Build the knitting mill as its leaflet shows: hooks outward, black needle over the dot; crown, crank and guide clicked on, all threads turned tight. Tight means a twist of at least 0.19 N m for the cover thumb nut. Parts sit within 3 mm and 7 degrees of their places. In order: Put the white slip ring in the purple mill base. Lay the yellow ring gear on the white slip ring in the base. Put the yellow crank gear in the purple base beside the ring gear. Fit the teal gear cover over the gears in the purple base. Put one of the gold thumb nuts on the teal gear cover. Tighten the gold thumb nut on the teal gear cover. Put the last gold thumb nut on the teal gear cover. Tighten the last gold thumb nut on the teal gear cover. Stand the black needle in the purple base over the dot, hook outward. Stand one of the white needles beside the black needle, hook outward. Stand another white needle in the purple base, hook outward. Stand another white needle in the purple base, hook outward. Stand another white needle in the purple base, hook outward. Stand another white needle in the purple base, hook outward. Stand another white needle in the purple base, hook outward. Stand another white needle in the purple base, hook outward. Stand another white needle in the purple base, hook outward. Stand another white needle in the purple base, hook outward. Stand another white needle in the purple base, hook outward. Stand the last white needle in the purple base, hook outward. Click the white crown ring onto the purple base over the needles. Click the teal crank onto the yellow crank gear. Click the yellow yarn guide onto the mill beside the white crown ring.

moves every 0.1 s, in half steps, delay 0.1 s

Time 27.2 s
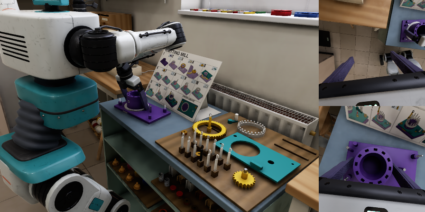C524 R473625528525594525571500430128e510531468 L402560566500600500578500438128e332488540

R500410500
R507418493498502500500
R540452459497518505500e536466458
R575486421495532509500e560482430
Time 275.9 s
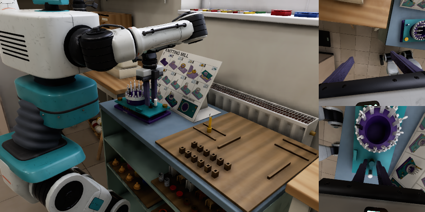C524 R490615509502600498569500572032e524522450 L402561566500600500578500438128e332487540

R504452497
R524444484500502500500
R547454466500504500500
R573472450500506502500e532484422
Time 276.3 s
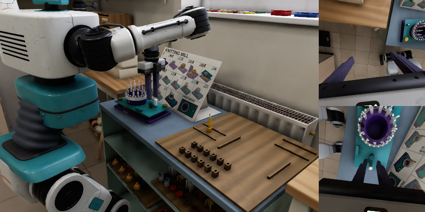C524 R493605507502600498570500572032e526518446 L402561566500600500578500438128e332487540

R593490437500508502500e534494408
R601500432500510500500e531504402
R600500430500510500500e524512405
R602500429500508500500e516510406
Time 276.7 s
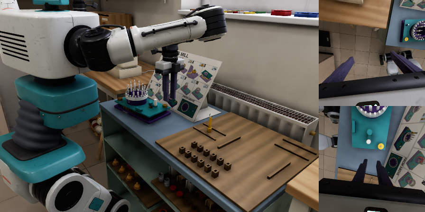C524 R514603493501600499574500567032e533516426 L402560566500600500578500438128e332487540

R603500431500508500500
R601500432500508500500
R601502432500510500500
R599502434500510500500
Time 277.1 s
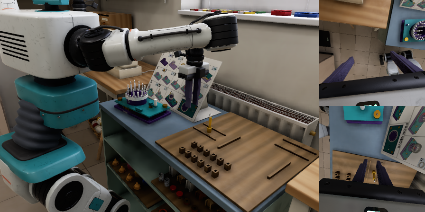C524 R536603477500600500578500562032e535519406 L402561566500600500578500438128e332487540

R590502439500508500500
R555500461
R518500487
hold
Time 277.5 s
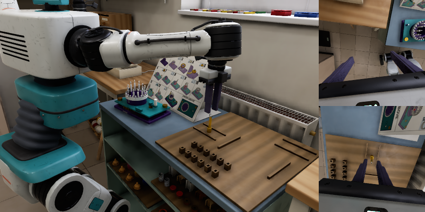C524 R552603466499600500581500558032e534523394 L402560566500600500578500438128e332487540

hold
hold
R500522500
R500546498e501504504
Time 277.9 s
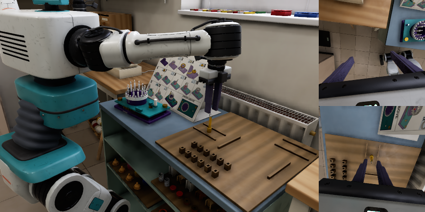C524 R552604467500600500581500558032e534523394 L402560566500600500578500438128e332487540

R500554498
R500550500
R500552500
R500550500
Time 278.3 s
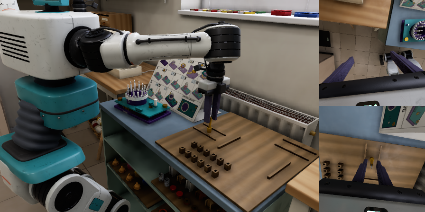C524 R551615466500600500581500558032e535525396 L402560566500600500578500438128e332488539

R500532500
R500514500
hold
hold
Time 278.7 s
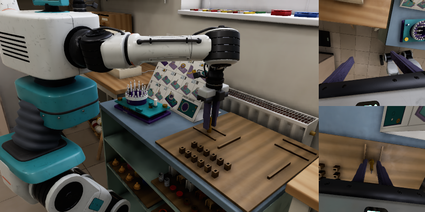C524 R551621466500600500581500558032e535527398 L402560566500600500578500438128e332488539

R500500500500500500468
hold
hold
hold
hold
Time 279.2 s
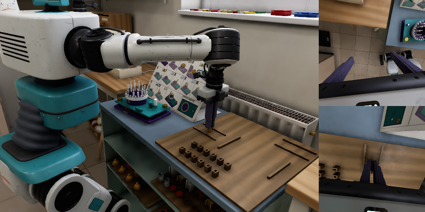C524 R551621466500600500581500558009e535527398 L402561566500600500578500438128e332488539

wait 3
R500480500
R495460505
R466454530
R434456559500496500500
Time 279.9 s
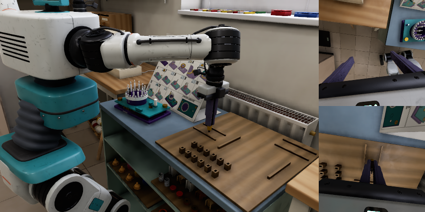C524 R551617467500600500581500558009e535526397 L402560566500600500578500438128e332488539

R419456578500494500500e504474562
R415460580500496500500e500468577
R413462580500496502500
R413462578500494502500
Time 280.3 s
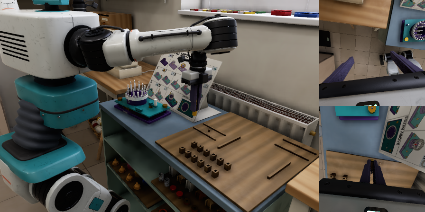C524 R535607482501600500580500561009e536520410 L402560566500600500578500438128e332487540

R413462578500494502500
R413462580500496500500
R413462580500496500500e470474590
R413460580502494502500e463474587
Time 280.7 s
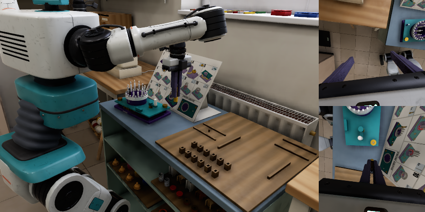C524 R516599500500600499577500564009e532516429 L402561566500600500578500438128e332487540

R414460582502494502500e457478586
R413462580502494500500
R413464580502494500500
R413468580
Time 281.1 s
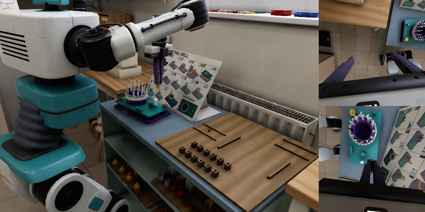C524 R496590518500600500574500567009e522511449 L402560566500600500578500438128e332487540

R412476583500496500500
R412486583502494500500
R413498580502494500500
R423508575502494500500
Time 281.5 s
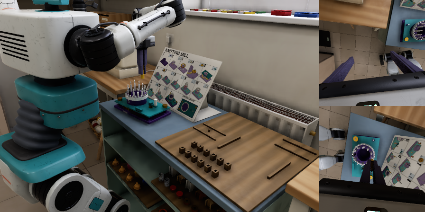C524 R477585536500600499572501570009e506511468 L402561566500600500578500438128e332487540

R451530548
R483552519
R501562504
R504564499
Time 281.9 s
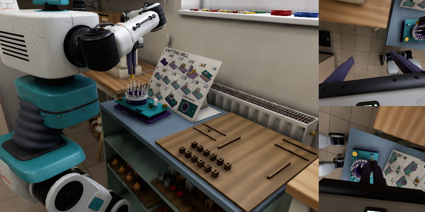C524 R465591547500600499570500571009e493517478 L402561566500600500578500438128e332487540

R502564500
R502560500
R500536500
R500512500
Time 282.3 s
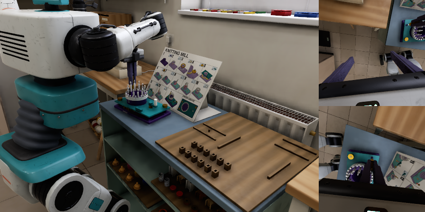C524 R465605547500600500570500571009e493524479 L402561566500600500578500438128e332487540

hold
hold
hold
R502502500
R502506500
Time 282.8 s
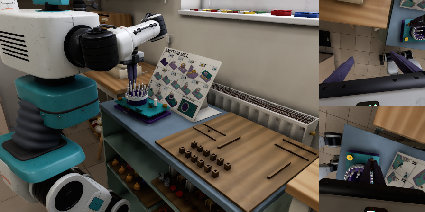C524 R465607547500600500570500571009e493525479 L402561566500600500578500438128e332487540

R500508500
R500506500
R500508500
R500508500
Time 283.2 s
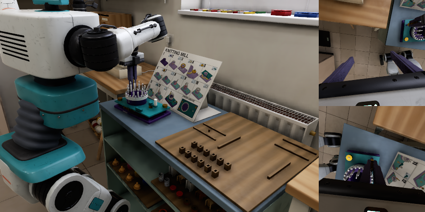C524 R465608547500600500570500572009e494525479 L402561566500600500578500438128e332487540

R500508500
hold
hold
hold
R500510500e498500500
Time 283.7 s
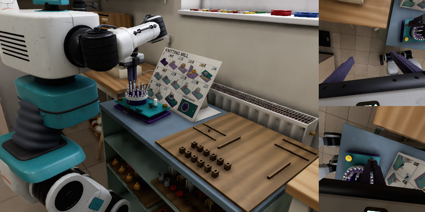C524 R465609547500600500570500572009e493526479 L402561566500600500578500438128e332487540

R500520500e496506503
R502520500e498510502
R502518500e500508500
R500518500
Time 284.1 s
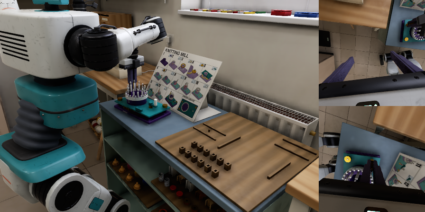C524 R465612547500600500570500571009e493527479 L402560566500600500578500438128e332487540

R500524500
R502524500
R502522500
R502508500
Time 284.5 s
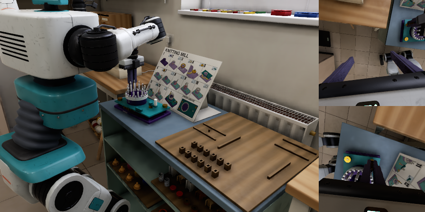C524 R465612547500600500570500571009e492527480 L402560565500600500578500438128e332487540

R502496500
R502492500
hold
hold
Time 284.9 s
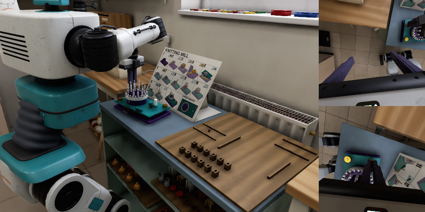C524 R465612547500600500570500572009e493527479 L402561566500600500578500438128e332487540

hold
R502496500
R502498500500500500523
hold
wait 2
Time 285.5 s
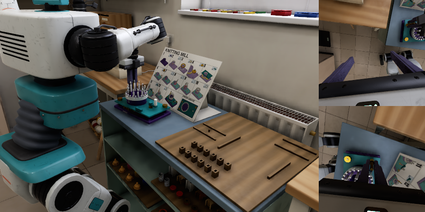C524 R465612547500600500570500571026e493527479 L402560566500600500578500438128e332487540

R498500500
hold
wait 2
R500454500
R500410500
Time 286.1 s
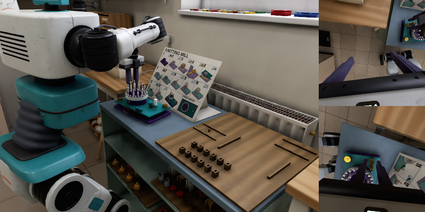C524 R465612547500600500570500571032e493527479 L402561566500600500578500438128e332487540

R501394496
R502402488
R508420460
R515440429
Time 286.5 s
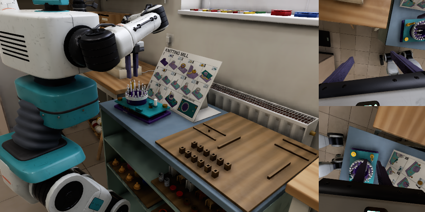C524 R465591546500600500570500572032e495516477 L402561566500600500578500438128e332487540

R521452412
R520456408e560454432
R520456406
R519458412
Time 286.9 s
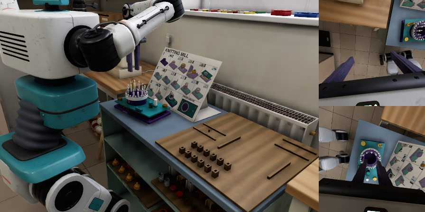C524 R469579528500600501570499572032e508505464 L402561566500600500578500438128e332487540

R512474446
R503494481
R500502498
hold
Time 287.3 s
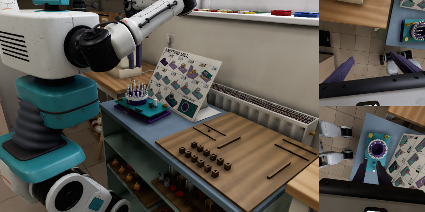C524 R472573516500600501570499572032e514500454 L402560566500600500578500438128e332487540

hold
hold
hold
hold
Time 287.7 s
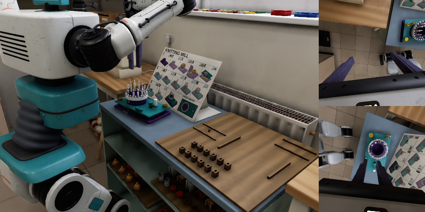C524 R472573516500600500570500572032e514501454 L402561566500600500578500438128e332487540

hold
hold
hold
hold
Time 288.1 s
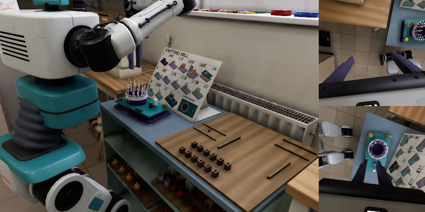C524 R472573516500600500570500572032e514501454 L402561566500600500578500438128e332487540

hold
hold
hold
hold
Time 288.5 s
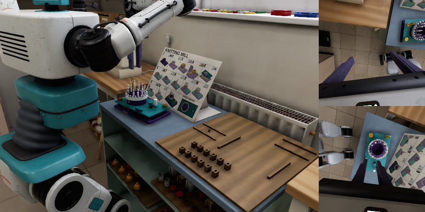C524 R472573516500600500570500572032e514501454 L402561566500600500578500438128e332487540

done
